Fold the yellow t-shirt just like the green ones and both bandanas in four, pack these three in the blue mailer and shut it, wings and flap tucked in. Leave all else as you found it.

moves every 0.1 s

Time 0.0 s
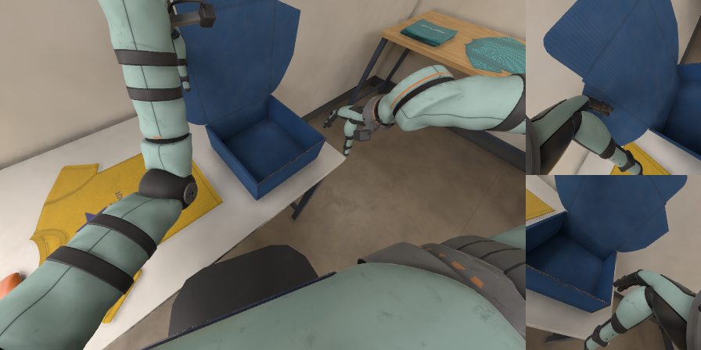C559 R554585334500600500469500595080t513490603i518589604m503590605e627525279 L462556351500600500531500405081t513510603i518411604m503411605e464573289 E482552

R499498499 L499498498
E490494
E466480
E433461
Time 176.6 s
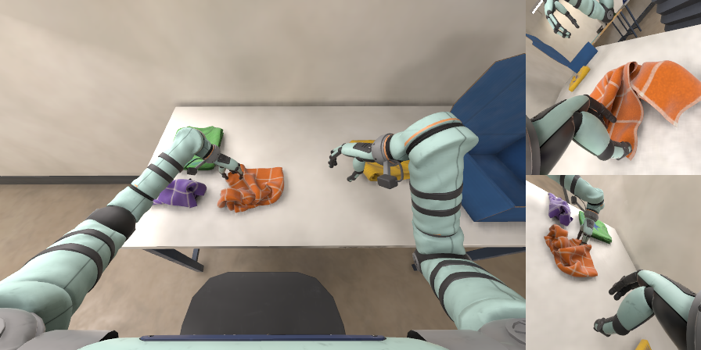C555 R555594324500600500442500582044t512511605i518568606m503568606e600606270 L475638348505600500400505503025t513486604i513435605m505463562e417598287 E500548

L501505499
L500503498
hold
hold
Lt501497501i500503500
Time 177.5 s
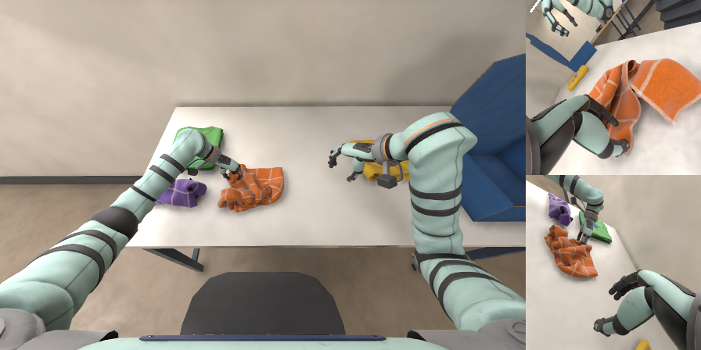C555 R555595324500600500442500582044t512511605i518568606m503568606e600606270 L475638348504600500400504503015t512481604i513444605m505464562e418599287 E500548

Lt501501501i500500501m499500500
Lt500504503i498494503m500500501
Lt500502502i498496502
Lt501486495i502516493m500500498
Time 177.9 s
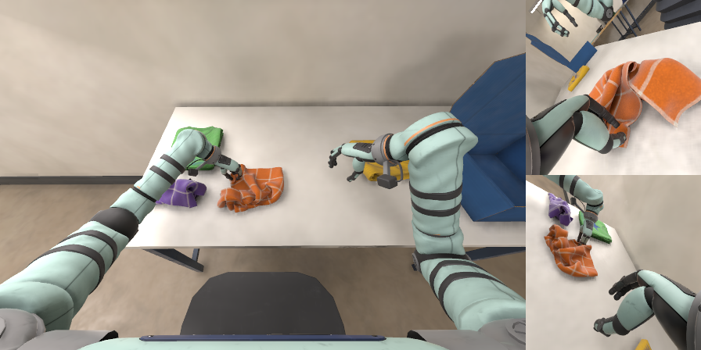C555 R555595324500600500442500582044t512511605i518568606m503568606e600606270 L475638348504600500400504503001t513470603i514450604m505463562e418599287 E500548

Lt503476489i505527487
Lt502484493i503516492m500500497
Lt501490496i501510496m500500497
Lt501494498i501506498
Lt500497500i500503500m500500497
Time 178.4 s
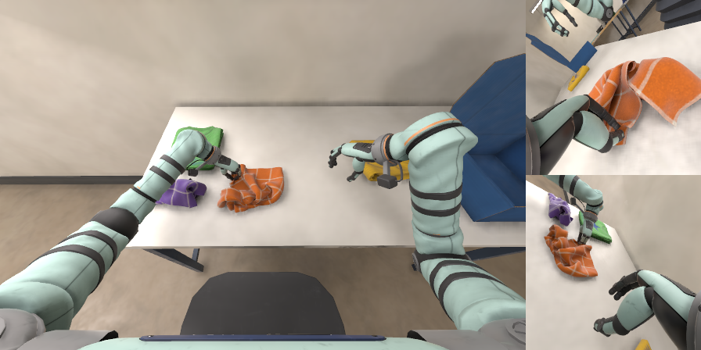C555 R555595324500600500442500582044t512511605i518568606m503568606e600606270 L475639348505600500400505503000t513467602i514455603m505463558e418599286 E500548

Lt500500501i500501501
Lt500501501i500500501m500500497
hold
Lt500502501i500499500m500499500
Lm500500502
Lt500503501i500498500m500500503
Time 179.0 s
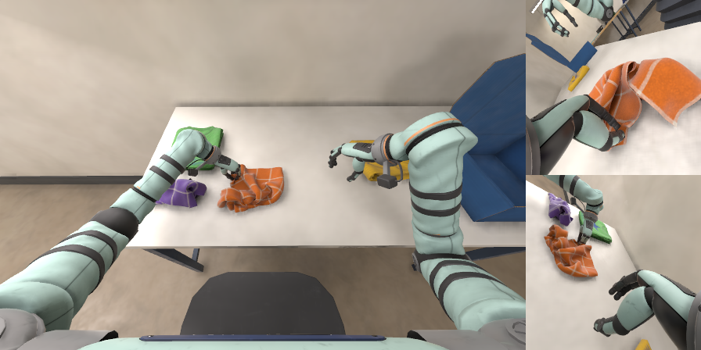C555 R555595324500600500442500582044t512511605i518568606m503568606e600606270 L475639348505600500400505503000t513467603i514453604m505463556e418599287 E500548

Li499498501m500501503
Lm500500503
Lt499504502
Lm500500502
Lt500496499i501506498
Lt502484493i504518492m500500499
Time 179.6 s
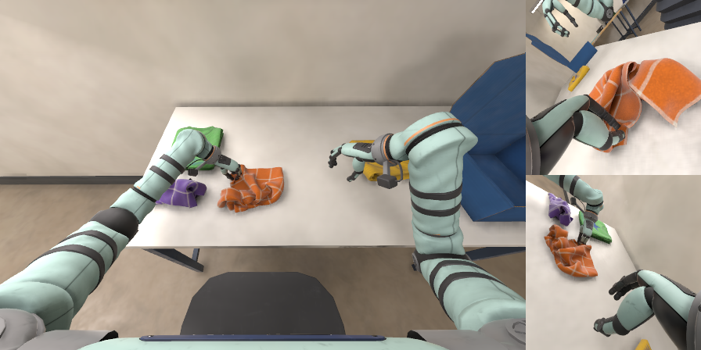C555 R555595324500600500442500582044t512511605i518568606m503568606e600606270 L475638348505600500400505503000t513467603i514453605m505463560e418599287 E500548

Lt504474486i506527484m500500497
Lt504471484i507529482
Lm500500497
Lt504471483
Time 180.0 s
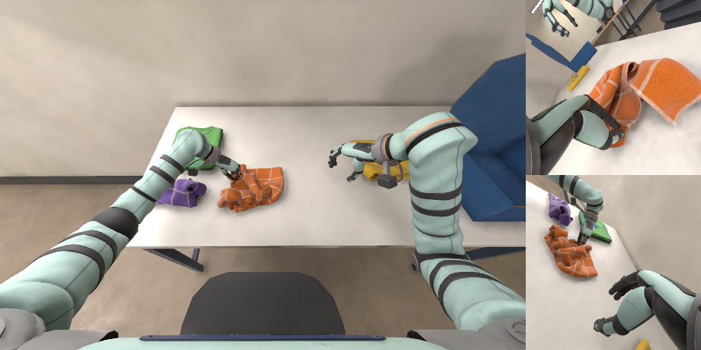C555 R555595324500600500442500582044t512511605i518568606m503568606e600606270 L475638348505600500400505503000t513466603i514454604m505463556e418599287 E500548

Li507530481m500500497
Lt504471483
Lm500500498
Lt504470483m500499498
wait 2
L499495500i507531480
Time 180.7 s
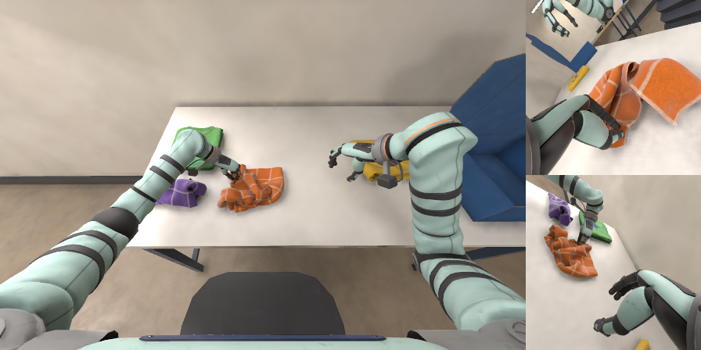C555 R555595324500600500442500582044t512511605i518568606m503568606e600606270 L475638348505600500400505503000t513466603i514454605m505462553e418599287 E500548

L499489500
L499483501
L498480502t504469482
L498480504
